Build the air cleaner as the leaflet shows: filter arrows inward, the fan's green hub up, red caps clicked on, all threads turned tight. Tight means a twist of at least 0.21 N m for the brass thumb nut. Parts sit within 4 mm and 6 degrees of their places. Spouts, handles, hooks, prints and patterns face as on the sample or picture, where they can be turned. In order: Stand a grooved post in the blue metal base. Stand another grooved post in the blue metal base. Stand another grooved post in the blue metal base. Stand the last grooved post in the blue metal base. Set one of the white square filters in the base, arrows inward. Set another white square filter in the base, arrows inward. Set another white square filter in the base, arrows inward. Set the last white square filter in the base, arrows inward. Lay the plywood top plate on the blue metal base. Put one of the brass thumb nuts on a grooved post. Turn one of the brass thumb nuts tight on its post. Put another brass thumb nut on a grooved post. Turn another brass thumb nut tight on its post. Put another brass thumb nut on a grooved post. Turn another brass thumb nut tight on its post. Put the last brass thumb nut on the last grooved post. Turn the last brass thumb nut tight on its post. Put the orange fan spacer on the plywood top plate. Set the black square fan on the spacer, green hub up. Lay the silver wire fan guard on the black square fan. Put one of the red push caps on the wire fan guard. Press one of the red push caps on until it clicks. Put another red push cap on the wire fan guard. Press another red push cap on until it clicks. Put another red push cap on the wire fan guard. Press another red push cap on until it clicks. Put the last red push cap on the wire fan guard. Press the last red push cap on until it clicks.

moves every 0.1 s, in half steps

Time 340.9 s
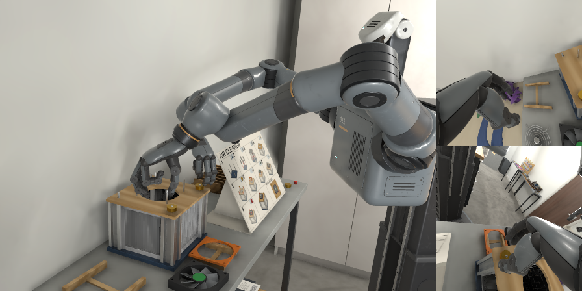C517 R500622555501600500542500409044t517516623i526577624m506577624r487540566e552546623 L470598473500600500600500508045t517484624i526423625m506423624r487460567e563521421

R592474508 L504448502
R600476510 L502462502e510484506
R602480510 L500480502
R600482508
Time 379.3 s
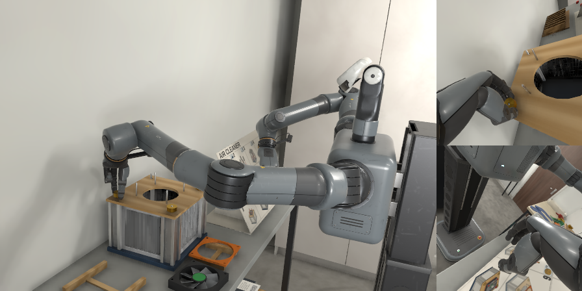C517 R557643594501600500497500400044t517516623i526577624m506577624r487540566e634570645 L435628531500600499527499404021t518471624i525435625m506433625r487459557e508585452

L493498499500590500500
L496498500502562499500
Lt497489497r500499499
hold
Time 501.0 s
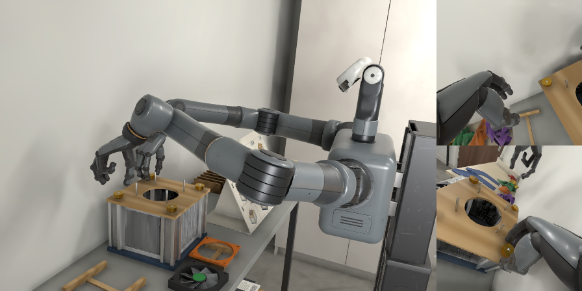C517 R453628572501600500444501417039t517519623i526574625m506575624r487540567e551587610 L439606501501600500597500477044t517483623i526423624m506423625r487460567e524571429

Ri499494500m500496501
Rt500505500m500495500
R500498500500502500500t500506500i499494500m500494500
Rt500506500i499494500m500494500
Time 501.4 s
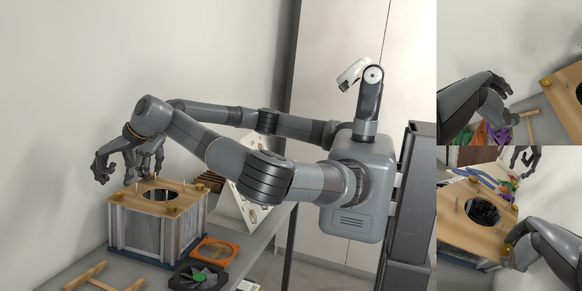C517 R453628572501600500443501418028t517524624i525568625m506570625r487540567e551587610 L439606501501600500597500477044t517483623i526423624m506423625r487460567e524571429

R500500500500502500500t500505500i499494500m500495500
Rt500499500i500499500m500494500
R500500500500502500500m500494499
Rt500504499i500496499m500499499
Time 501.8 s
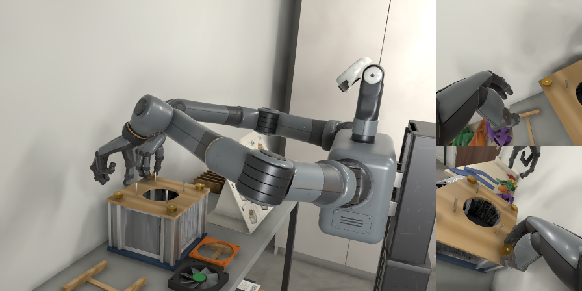C517 R453628572501600500442501419024t516524624i525566625m506564625r487540567e551587610 L439606501501600500597500477044t517483623i526423624m506423625r487460567e524571429

R501500502500506500500t502517496i499490498m500495498r500500499
R501500502501524502500t503527492i499486496m500491496r500500497e515486526
R500500500501544502500t503527491i499486495m500490495
R502500499500554500500t503527491i499486495m500490495r500500497
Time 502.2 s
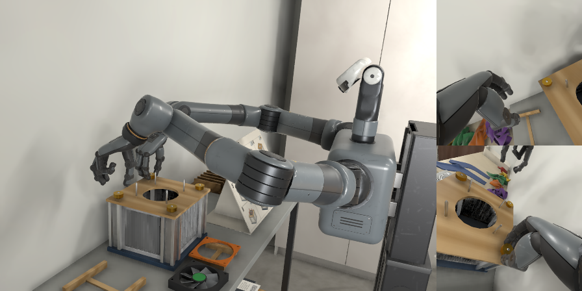C517 R453628572501600500432501427020t516527624i525564625m506563624r487540565e554585615 L439606501501600500597499477044t517483623i526423624m506423625r487460567e524572429

R502500499498558501500t504527491i499485495r500500497
R500500500500562500500t505529490i499483495m500488495r500500497
R499500498500558500500t506531488i499482494m500487494r500500497
R499500498498536501500t507533487m500486494r500500497
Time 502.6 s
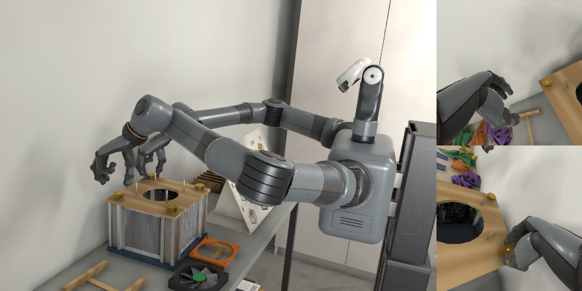C517 R453628572501600500406501467019t514527624i525564625m506563624r487540561e557580619 L439606501501600500597500477044t517483623i526423624m506423625r487460567e524572429

Rt507534486i498481493m500485493
R500500500500502500500r500501497
Rt507534486
R501500497 L501500497
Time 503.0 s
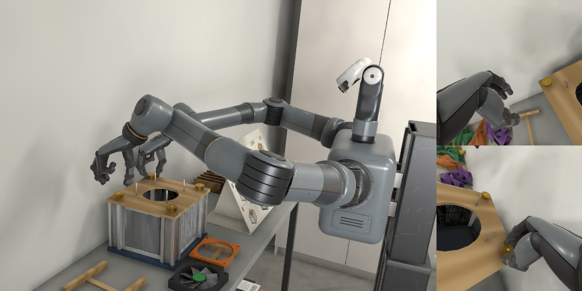C517 R453629572501600500404500473019t515528623i525564625m506563624r487541558e557580619 L439606501501600500597500477044t517483623i526423624m506423625r487460567e524572429

Rr500501499
R499500498500504500500
R499500498500518500500
R501500497500532500500
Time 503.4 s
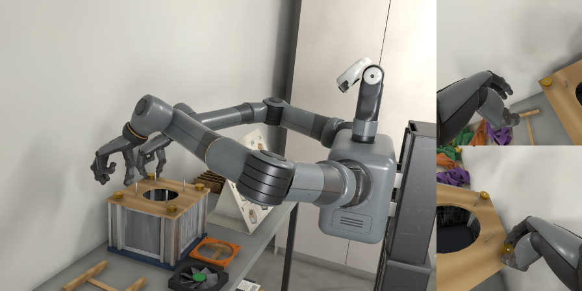C517 R453629572501600500402500478019t515528623i525564625m506563624r487542557e557579619 L439606501501600500597500477044t517483623i526423624m506423625r487460567e525572429

R500500496500540500500e495484489
R498500496500540500500t508534486m500485494r500501500
R499500498500524500500
hold
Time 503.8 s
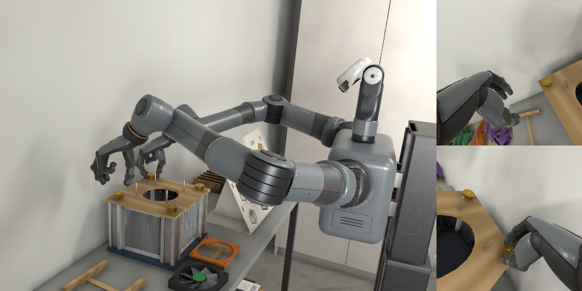C517 R453629572500600499400500503019t514528623i525564625m506563624r486543557e556577617 L439606501501600500597500477044t517483623i526423624m506423625r487460567e525572429

hold
R498500496502518499500
R498500496502536499500
R498500496500542500500t509534486
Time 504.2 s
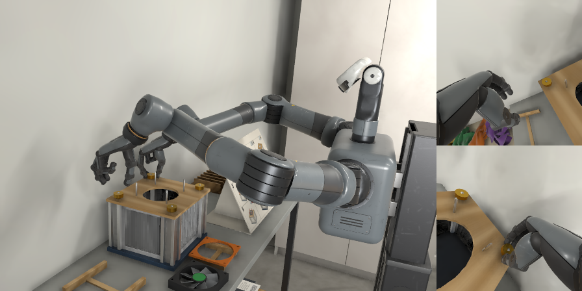C517 R453629572501600500401501516019t514528623i525564625m506563624r486543557e555576616 L439606501501600500597500477044t517483623i526423624m506423625r487460567e525572429

R499500498500540500500
R499500498500526500500
hold
L498500501
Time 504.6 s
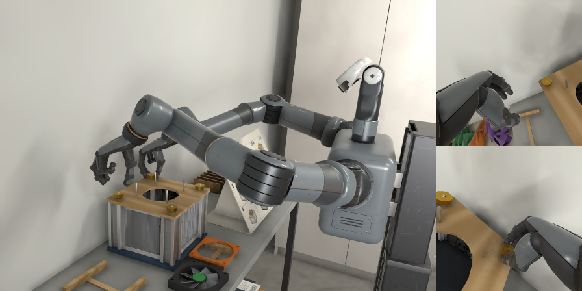C517 R453629572500600500406500534019t514528623i525564625m506563625r486543557e554576613 L439606501501600500597500477044t517483623i526423624m506423625r487460567e525572429

Rt511534486m500485493
R499500498499506498500 L500500500
R499500498499528498500e489490477
R499500498500548500500
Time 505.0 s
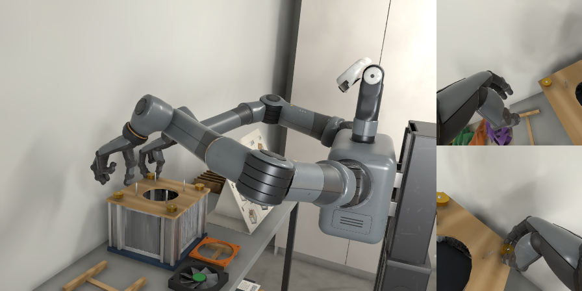C517 R453629572501600499409501542019t515528624i525564625m506563624r486543557e553575611 L439606502501600500597500477044t517483623i526423624m506423625r487460567e524571429

R498500496500536500500
R498500496500516500500
hold
R499500498
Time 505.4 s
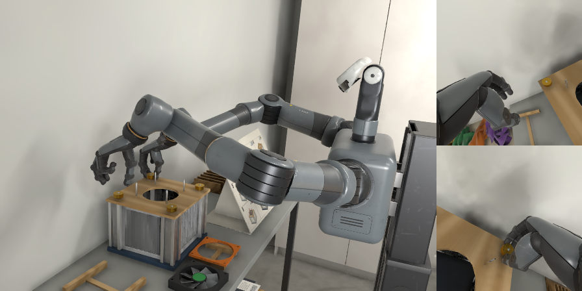C517 R453629572500600500417501556019t514528623i525564625m506563624r486543557e551575608 L439606502501600500597500477044t517483623i526423624m506423625r487460567e525571429

R499500498500504500500
R499500498502518499500
R499500498499534498500t512535486
R499500498499542498500
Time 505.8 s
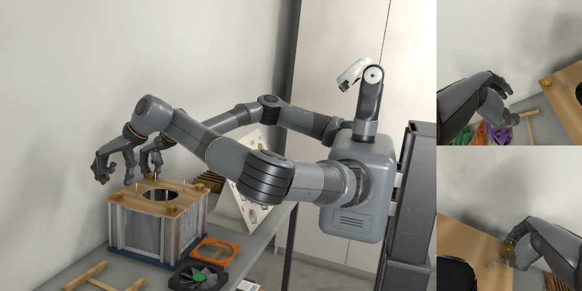C517 R453629572501600500424501565019t514528623i525564625m506564624r486543557e550575605 L439606501501600500597500477044t517483623i526423624m506423625r487460567e525571429

R499500498500542500500
R499500498500528500500
hold
Rt514535486
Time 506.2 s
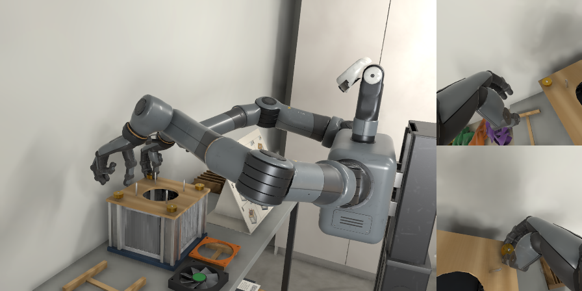C517 R453629572501600499438501578020t514528624i525563625m506565625r486543557e548576599 L439606501501600500597500477044t517483623i526423624m506423625r487460567e525571429

hold
Rt510527491i499486495m500487495
Rt497507498i500496499m500495499
R503498501500500500500t494496500i500502500m500501500
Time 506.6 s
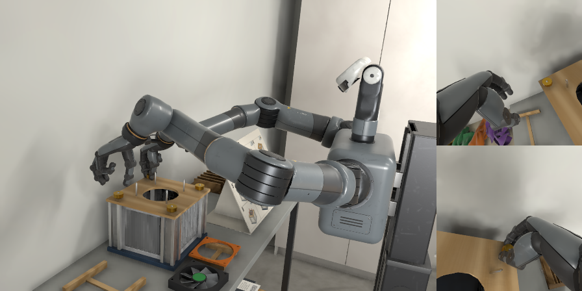C517 R452629572501600499438501578018t522530624i525563625m506565625r486543557e547576599 L439606501501600500597499477044t517483623i526423624m506423625r487460567e525571429

R503496501t494496500i500502500m500501500
R503496501500492500500t494496500i500503500m500502500
R503496501500462500500t495497500i500503500m500502500e514488535
R503496501500430500500t497495500i501506500m500505500r500499501
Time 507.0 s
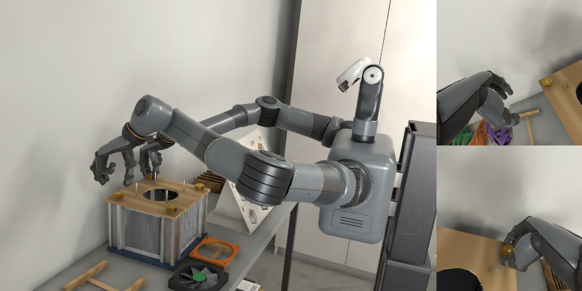C517 R452628572501600500433501574025t516525624i525566625m506567625r486543557e549575602 L439606501501600500597499477044t517483623i526423624m506423625r487460567e525571429

R503496501500414500500t499492500i501509500m500510499r500499505
R503500501500408500500t501494500i501507500m500507500r500497507
R501502502498408501500t502497500m500503500r500498507e531510556
R501504502497408499500r500499505
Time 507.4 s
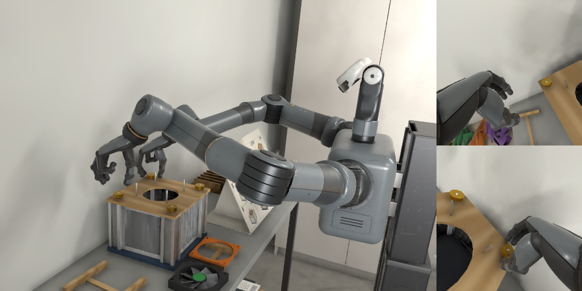C517 R453628572501600500401501511040t515518624i526574625m506576625r487540563e556576616 L439606502501600500597500477044t517483623i526423624m506423625r487460567e524572429

R501502502498408501500t501501500r500500503
R500502500498414501500r500500502 L501500497
R498502501498444501500
hold
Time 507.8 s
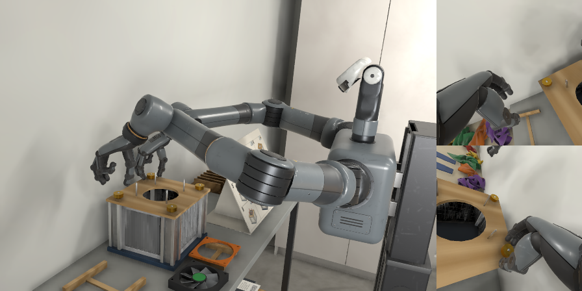C517 R453628572501600500411500454039t516519624i526575625m506575625r487540566e556581619 L439606501501600500597500477044t517483623i526423624m506423625r487460567e525571429

hold
hold
R503498501 L501500502
L499500503
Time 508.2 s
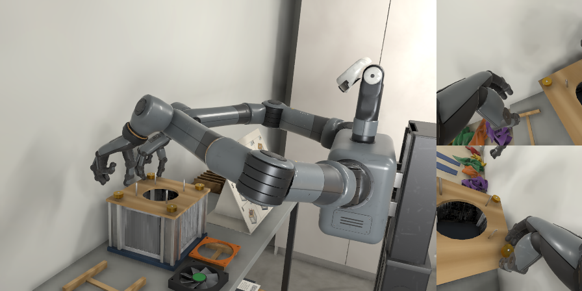C517 R453628572501600499412500453039t516519624i526575625m506575625r487540566e556582619 L439606501501600500597500477044t517483623i526423624m506423625r487460567e525571429

R501500502t500506500i499494500m500494500
hold
R500500500500502500500i499494500m500494500
Rt500505500i499493500m500494500
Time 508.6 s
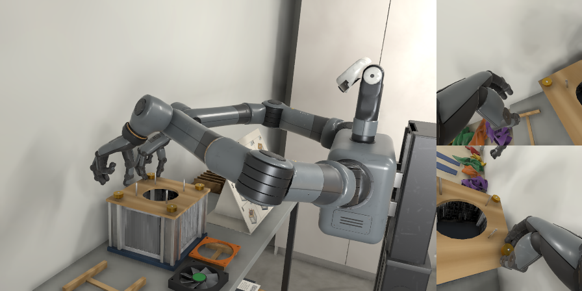C517 R453628572501600499411500454028t516524624i526569625m506569625r487540566e557582619 L439606501501600500597499477044t517483623i526423624m506423625r487460567e524571429

R500500500500502500500t500505500i499494500m500494500
Rt500502500i499493500m500494500
R500500500500502500500t501505499i500496499m500497499
Rt502518495i499491497m500492496r500500498
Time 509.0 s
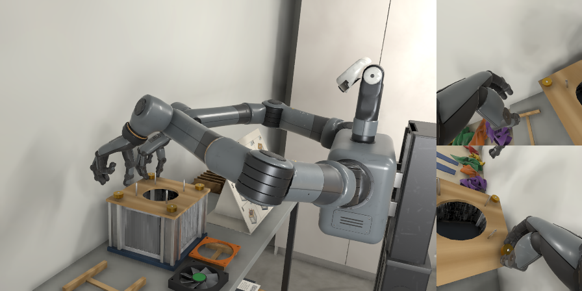C517 R453628572501600499411500455023t516525624i525564626m506565626r487540566e557581619 L439606501501600500597500477044t517483623i526423624m506423625r487460567e524571429

R501500502500502500500t504530489i499486494m500486493r500500497
Rt504534486i499484494m500484492
R501498502500510500500t504534486i499483494m500483493r500500497
R500498500500526500500r500500497e505482502
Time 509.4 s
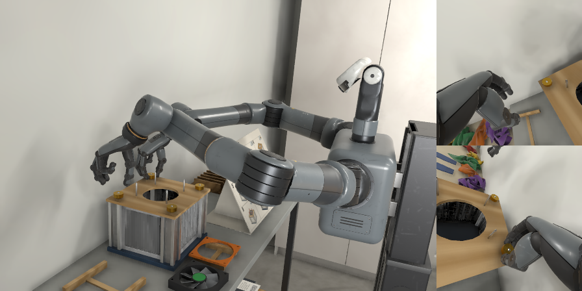C517 R453629572501600499409501458019t516528623i525563625m506565625r487540563e557581619 L439606501501600500597500477044t517483623i526423624m506423625r487460567e524571429

R500498500500540500500
R498498501502548499500m500483492r500500497
R499498503502540499500
R499498503501522502500t511533487m500482492r500501497
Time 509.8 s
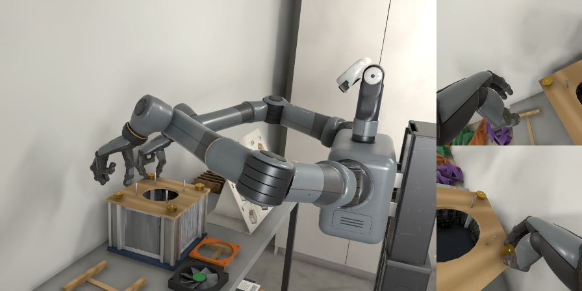C517 R453629571501600500401501486019t510528623i525562624m506565625r487540560e557577618 L439606501501600500597500477044t517483623i526423624m506423625r487460567e525572429

R498498505
Rt515534487r500501498
hold
Rt509520495i499492497m500490496
Rt500502500i500499500m500499500r500500501
